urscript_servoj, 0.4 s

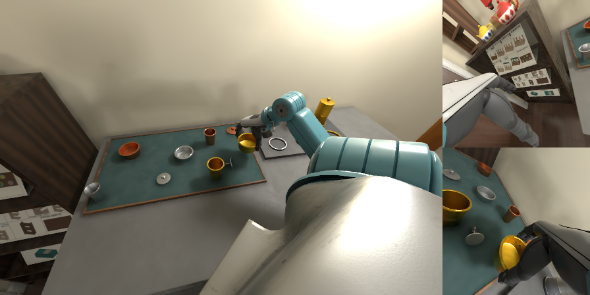R joints -14 36 46 124 51 -84 -2, 349 -501 880, 0 0 -100, 99 -15 0, 71, tips 14 1 124, 21 88 125, 4 87 125. L joints 117 61 -103 120 66 -70 64, 516 257 1015, 0 0 -100, -100 0 0, 96, tips 15 12 123, 21 -106 124, 4 -106 125. Torso joints 272. Base. Head -52 45. Camera 133 -64 1329, 44 -55 -71, -79 -62 0
servoj([-0.2470, 0.6245, 0.8045, 2.1655, 0.8910, -1.4638, -0.0277]) # right
rq_move(66) # right
set_thumb([0.014, 0.001, 0.124]) # right
set_index([0.021, 0.088, 0.125]) # right
set_middle([0.004, 0.087, 0.125]) # right
servoj([2.0369, 1.0728, -1.7990, 2.0975, 1.1473, -1.2133, 1.1217]) # left
rq_move(0) # left
set_thumb([0.015, 0.012, 0.123]) # left
set_index([0.021, -0.106, 0.124]) # left
set_middle([0.004, -0.106, 0.125]) # left
set_torso([0.272])
set_base([0.000, 0.000, 0.0000])
set_head([-0.9037, 0.7868])

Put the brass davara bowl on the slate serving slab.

servoj([-0.3405, 0.5606, 1.0441, 2.0948, 0.8898, -1.4635, -0.0518]) # right
rq_move(107) # right
set_thumb([0.015, 0.016, 0.125]) # right
set_index([0.020, 0.078, 0.125]) # right
set_middle([0.004, 0.080, 0.124]) # right
set_head([-0.9026, 0.7865])
